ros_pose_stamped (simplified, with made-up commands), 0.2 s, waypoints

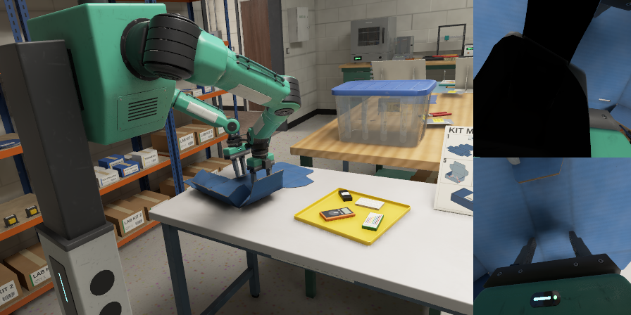R 626 -18 15, 0 0 -100, 99 -16 0, 70. L 645 111 35, -3 -16 -99, -99 16 0, 26. Base. Camera -438 -880 590, 70 65 -31, 65 -75 -9
right_pose: {position: {x: 0.6265, y: -0.0176, z: 0.0148}, orientation: {x: 0.763, y: 0.647, z: 0.001, w: 0.001}}
right_gripper: {position: 0.0696}
left_pose: {position: {x: 0.6449, y: 0.1110, z: 0.0346}, orientation: {x: 0.647, y: -0.758, z: 0.052, w: 0.063}}
left_gripper: {position: 0.0260}
base: {forward: 0.0000, left: 0.0000, turn_left: 0.000}

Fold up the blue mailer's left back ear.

right_pose: {position: {x: 0.6253, y: -0.0181, z: 0.0057}, orientation: {x: 0.763, y: 0.646, z: 0.004, w: 0.005}}
right_gripper: {position: 0.0702}
left_pose: {position: {x: 0.6483, y: 0.1237, z: 0.0716}, orientation: {x: 0.648, y: -0.759, z: 0.042, w: 0.048}}
